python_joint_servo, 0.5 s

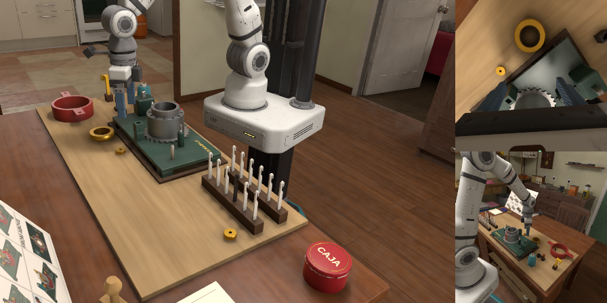R joints 11 15 120 1 45 39, 484 -82 113, 0 1 -100, -77 -63 -1, 89. Torso joints 384. Camera 1035 734 527, -67 -55 -49, -65 75 5
arm.servo_j([0.196, 0.265, 2.086, 0.013, 0.788, 0.678])
arm.gripper.move(0.089)
torso.move(0.384)

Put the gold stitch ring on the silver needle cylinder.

arm.servo_j([0.301, 0.460, 1.934, 0.008, 0.740, 0.263])
arm.gripper.move(0.086)
